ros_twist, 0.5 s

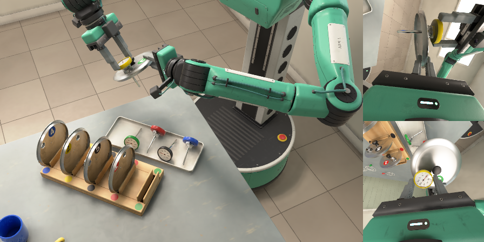R 658 -15 311, -15 55 -82, -95 -31 -4, 51. L 589 25 298, -4 -94 -35, 3 -35 94, 11. Camera 1144 724 1095, -45 -45 -77, -72 70 1

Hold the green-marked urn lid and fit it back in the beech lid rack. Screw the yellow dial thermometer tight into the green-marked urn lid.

right_twist: {linear: {x: 0.000, y: 0.001, z: 0.000}, angular: {x: -0.32, y: 1.14, z: -1.70}}
right_gripper: {position: 0.049}
left_twist: {linear: {x: 0.000, y: 0.000, z: 0.000}, angular: {x: 0.00, y: 0.00, z: 0.00}}
left_gripper: {position: 0.000}
